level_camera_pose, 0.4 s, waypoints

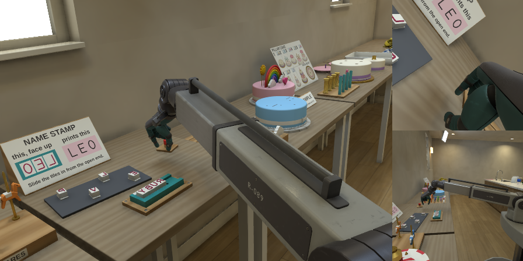R -136 427 1044, 15 97 18, -77 0 64, 17, tips 15 22 122, 16 73 123, 6 36 87, -8 31 78, -18 32 70. Base. Camera 1358, -2 34 94, 100 6 0
R466607511515597518423500564017t500500500i500500500m500500500r500500500l500500500 B500500500

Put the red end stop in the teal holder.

R465607545525592531422500563018m500500501l500501500
